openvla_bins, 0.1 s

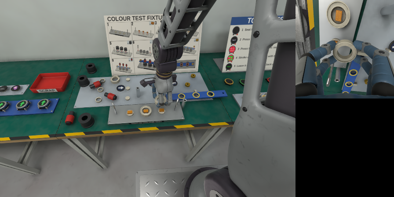R 59 4 608, 0 63 78, -28 -75 60, 35, tips 19 -25 146, 18 25 146, -18 26 146, -18 -26 146. Base. Head -4 51. Camera 546, 0 -63 -78

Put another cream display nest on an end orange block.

128 133 129 127 127 126 40 128 128 128 128 128 128 128 128 128 128 128 128 128 128 128 128 128
